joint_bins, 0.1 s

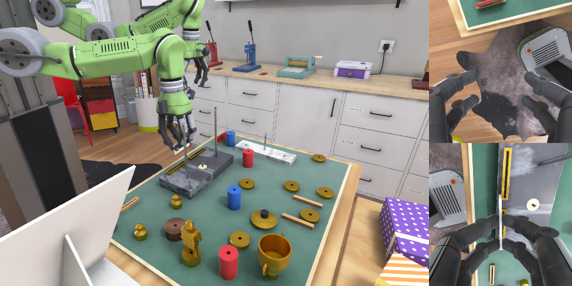R joints -31 -18 78 36 36 -115 82, 450 13 106, 5 -2 -100, 98 -21 5, 0, tips 18 -6 146, 18 7 146, -18 7 146, -18 -7 146. L joints 14 -42 91 65 68 -161 115, 383 290 211, -7 5 -100, -51 -86 0, 59, tips 18 38 146, 18 -38 146, -18 -38 146, -18 38 146. Torso joints 828. Base. Camera 738 -568 424, -27 85 -45, 96 29 -1

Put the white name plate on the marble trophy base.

127 129 129 127 129 127 129 0 128 128 128 128 128 128 128 128 128 128 128 128 126 138 121 124 125 131 125 121 128 128 128 128 128 128 128 128 128 128 128 128 128 128 128 128
